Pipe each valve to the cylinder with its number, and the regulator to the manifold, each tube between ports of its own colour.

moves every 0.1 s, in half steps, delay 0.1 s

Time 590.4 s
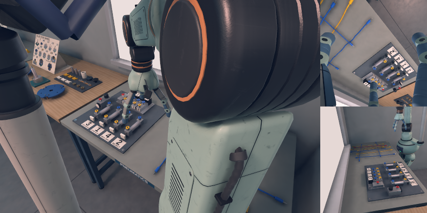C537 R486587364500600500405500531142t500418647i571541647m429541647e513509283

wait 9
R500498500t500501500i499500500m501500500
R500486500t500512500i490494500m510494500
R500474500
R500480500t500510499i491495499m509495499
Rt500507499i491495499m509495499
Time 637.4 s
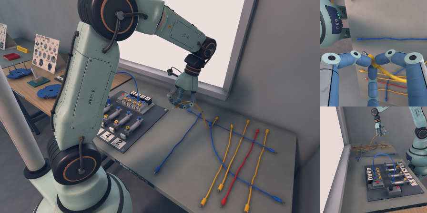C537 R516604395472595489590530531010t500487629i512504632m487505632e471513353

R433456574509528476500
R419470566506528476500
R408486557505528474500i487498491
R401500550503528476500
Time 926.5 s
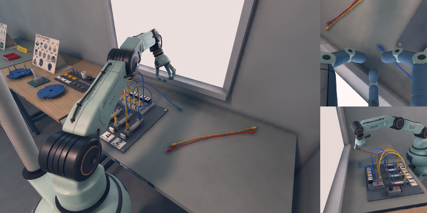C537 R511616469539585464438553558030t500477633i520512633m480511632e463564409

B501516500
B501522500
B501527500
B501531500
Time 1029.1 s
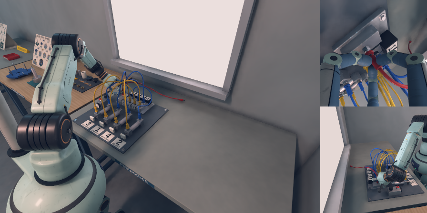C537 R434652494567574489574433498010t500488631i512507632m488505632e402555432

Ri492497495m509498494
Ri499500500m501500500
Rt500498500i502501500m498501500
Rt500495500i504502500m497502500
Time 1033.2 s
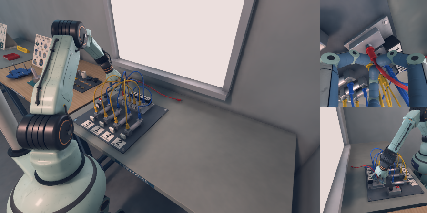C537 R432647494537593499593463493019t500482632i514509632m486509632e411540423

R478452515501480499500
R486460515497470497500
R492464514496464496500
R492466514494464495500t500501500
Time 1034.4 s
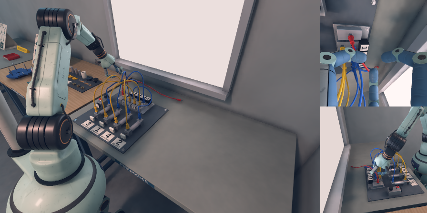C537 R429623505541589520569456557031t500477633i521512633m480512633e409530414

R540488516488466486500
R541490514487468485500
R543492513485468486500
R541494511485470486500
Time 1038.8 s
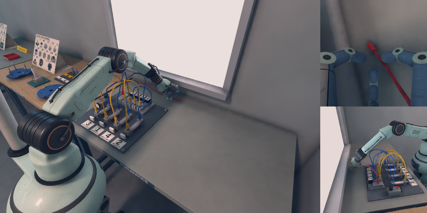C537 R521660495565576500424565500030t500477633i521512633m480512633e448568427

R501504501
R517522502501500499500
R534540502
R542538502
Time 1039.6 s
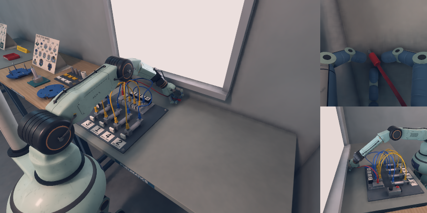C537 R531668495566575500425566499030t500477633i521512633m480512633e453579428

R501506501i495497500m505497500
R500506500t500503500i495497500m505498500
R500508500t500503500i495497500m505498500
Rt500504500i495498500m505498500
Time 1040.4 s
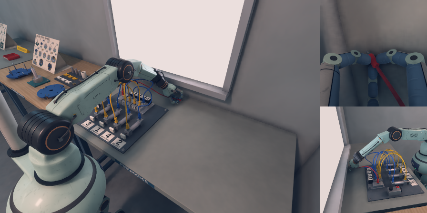C537 R531669495566575500425566499012t500486633i513506634m487506633e453581428

R497496500500500500500t500506496i488494492m512495493
R489486500t500507495i488494491m512495492
R476476499
R459464500t500505497i488495492
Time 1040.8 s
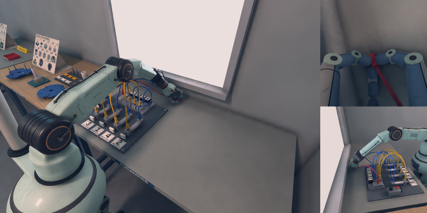C537 R530668495566575500425566499009t500488631i512505633m488505632e452579428

R450458500t500504498
R466472501
Rm512496492
hold
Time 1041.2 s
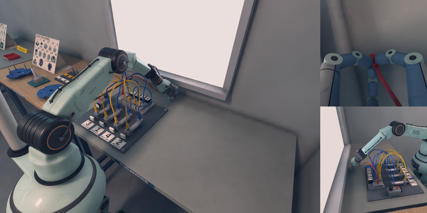C537 R522660495566575501425566499008t500489630i512505633m488505632e448569428

R500500500t500503499i487496492
R499498499
R491476497508508500500
R480444495521518501500
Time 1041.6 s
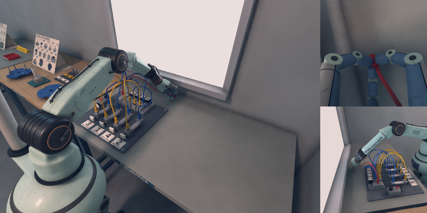C537 R522661495566575500425566499008t500489630i512505633m488505632e448569428

R473424494528522502500
R473422494530524500500
R476426494528524502500
R476428494528524502500
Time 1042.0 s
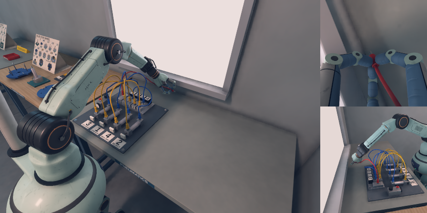C537 R517646494566575505427564524008t500489630i512505633m488505632e444555423

R474428492528522502500
R474428492530522503500i486496490m513496491
R476430494531522502500
R474432495531522502500
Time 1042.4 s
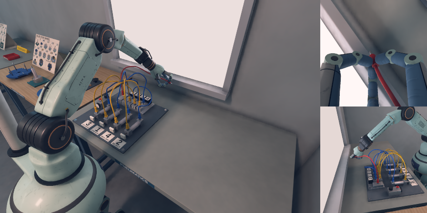C537 R511630492566574510432554550008t500489630i512505633m488505632e440541416

R472430495531520505500
R470432494531520505500
R467434494531520505500
R462434494530518506500
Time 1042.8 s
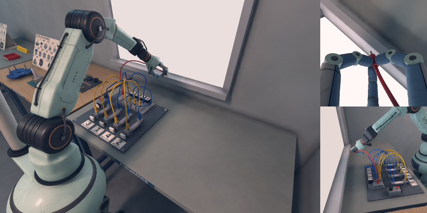C537 R505615491567573518440537571008t500489630i512505633m488505632e434530408

R453436494531518508500t500502500i486497491
R450442494533518509500
R443446496533516509500m513497491
R435448496533516512500
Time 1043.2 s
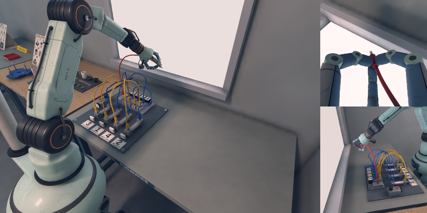C537 R495601490566571526450515585008t500489631i512505633m488505632e428520399

R428454498532514513500
R422460498532514516500
R418470500530512517500m514497491
R412476500530512520500
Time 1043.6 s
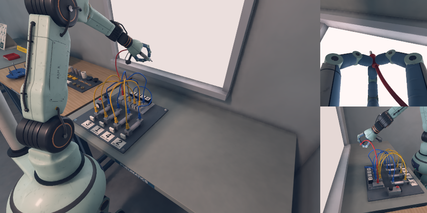C537 R480591490563569536460489591008t500489631i512505633m488505632e421513390

R408484501529512522500
R407492503528510523500
R402500502525510526500
R402508502523512528500
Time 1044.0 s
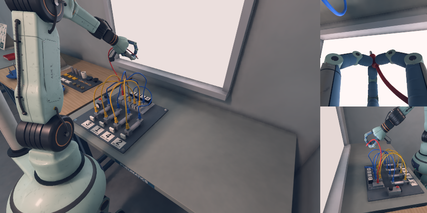C537 R459587490555569547472463589008t500489631i512505633m488505632e416509382

R401516500522512529500t500502499
R398526498518512531500
R402538496515514531500
R408550493512516531500
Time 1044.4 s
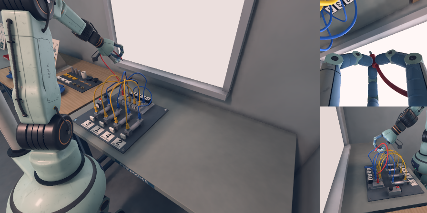C537 R437590490545572553490445583008t500489631i512505633m488505632e412508379

R416562490508518532500
R426574485504520531500
R439584484501524528500
R451588482499528527500
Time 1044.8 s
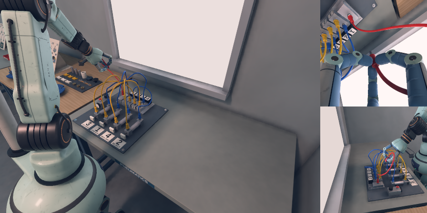C537 R418604488536577552515440578008t500489631i512505633m488505632e409509383

R457590482498528526500t500501499
R461590483498528523500
R466584484498528520500m514498490
R470572485498524517500t500501500i486497490
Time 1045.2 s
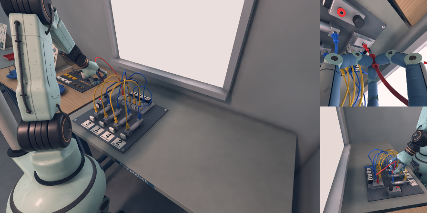C537 R407624483532584544542446572008t500489631i512505633m488505632e405514393

R473562485496518513500
R477552487496512507500
R478546488496506504500
R477542489493498502500m514498491
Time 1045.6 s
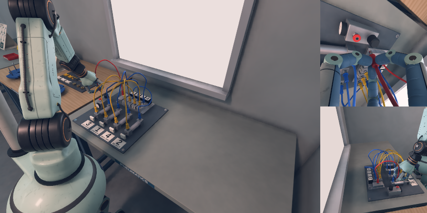C537 R401638480530588538558452566008t500488631i512505632m488505632e401519401

R483530492
R494512497497498500500
hold
hold
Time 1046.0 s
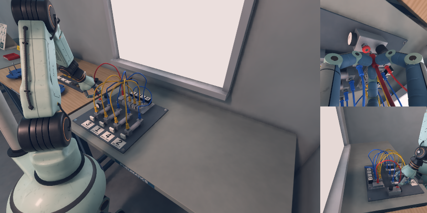C537 R398644479529589535557455568008t500488631i512505632m488505632e399522404

hold
hold
hold
R504504498496500502500
R507508498492500503500
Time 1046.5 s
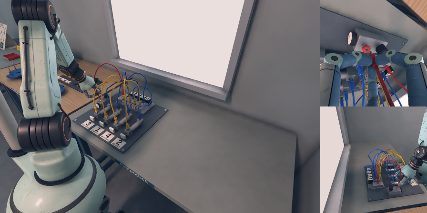C537 R398644479529589535557455568008t500488631i512505632m488505632e399522404

R508510500490500505500
R506508500492500506500
R503506500493500504500
hold
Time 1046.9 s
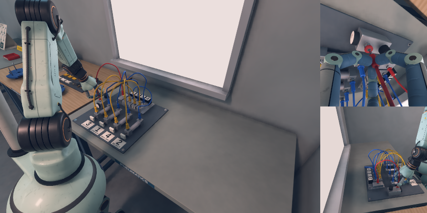C537 R400646478526592529559461571008t500488631i512505632m488505632e400523406

R500500500i486498491
hold
hold
hold
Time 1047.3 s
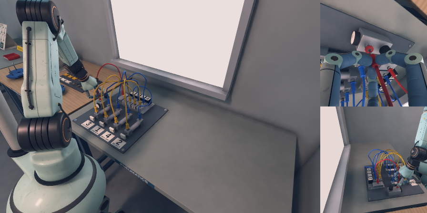C537 R400646478525593528559463572009t500488631i512505632m488505632e401523406

hold
hold
R500502500t500503499i484496489m517497489
R501504501m517497488
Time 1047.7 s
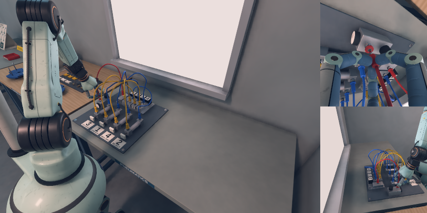C537 R400646478525593528559463572009t500488631i512506632m488505632e401523406

R501508501t500503498
R500510500
R501512499
R503510500
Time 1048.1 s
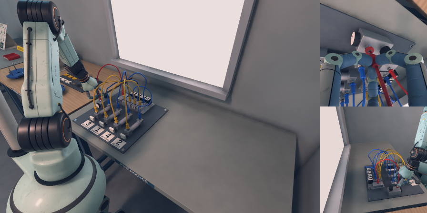C537 R400648478525593528559463572008t500489632i512506632m488505632e400524407

R501510501
R501510501t500503499
R501508501500500500500
R501506501
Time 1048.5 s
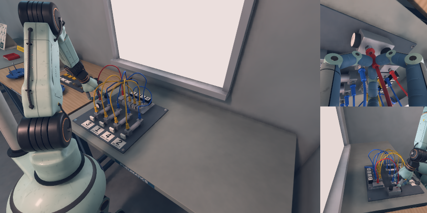C537 R400649478525593528559463572008t500489631i511506632m488505632e400524408

Rm517497488
hold
Rt500502500i488496493m513498492
Rt500501500i495499498m505499498
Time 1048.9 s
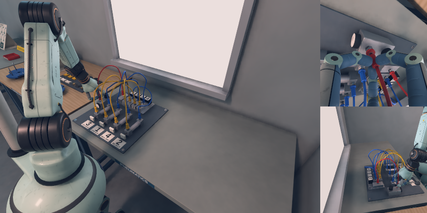C537 R400650478525593528559463572008t500489631i511506632m488505632e400525408

Rt500499500i501500500m499500500
Rt500496500i502501500m498501500
Rt500494500i504502500m496503500
Rt500494501i504503500m496504500
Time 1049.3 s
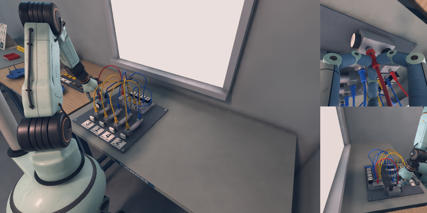C537 R400650478525593528559463572013t500487631i514507632m486506632e400525408

Rt500496501i504503500m497504500
Ri502502500
R500498500t500499501i500501500
R501488501
R504478504t500505500i496498500m504498500
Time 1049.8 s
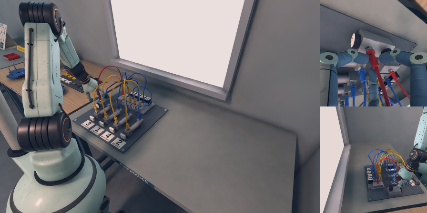C537 R400650478525593528559463572023t500481632i517510632m483510632e400525408

R504476504t500505500
R503480503t500505500i496498500
Rt500499500i496498500m504498500
Ri496498500m504498500
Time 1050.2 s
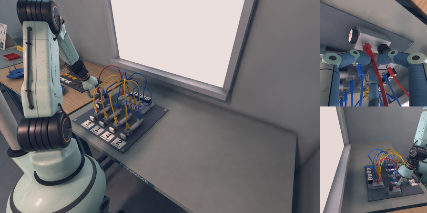C537 R401645479525593528559463572015t500485633i514508632m486508632e401523406

Ri496497500m504498500
Ri496497500m504498500
Ri496497500m504498500
Ri496498500m504498500
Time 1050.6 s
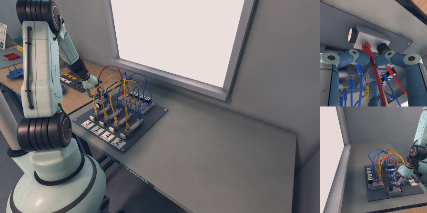C537 R401645479525593528559463572009t500484633i509505633m490506632e401523406

R497502500i495498500m504497500
R496504499i495498500m505497500
R499510499t500501500i499500499m501500499
R500514500t500504498i495498496m505498496
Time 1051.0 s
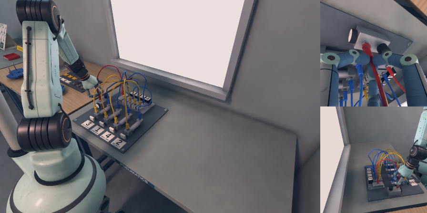C537 R400645479525593528559463572006t500484633i507503634m492503634e401523406

R500518500t500505500i498500499m502500499
R500520500t500504501i499501500m500501500
R501522501t500503502i500501501m500501501
R503524503t500503502m500500501
